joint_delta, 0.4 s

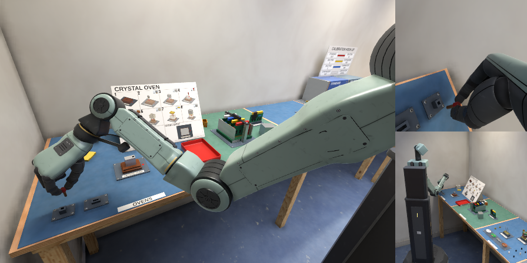R joints 20 34 86 37 -91 -76, 741 -109 87, 34 -11 -93, 51 86 8, 0, tips 20 41 149, 22 68 151, 8 54 76, -13 51 67. Torso joints 617. Base. Camera 365 249 483, 2 -89 -46, -100 -6 6

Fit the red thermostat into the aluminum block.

R598493564544438510499t501508498i501492498m500500500r500499500 B500500500
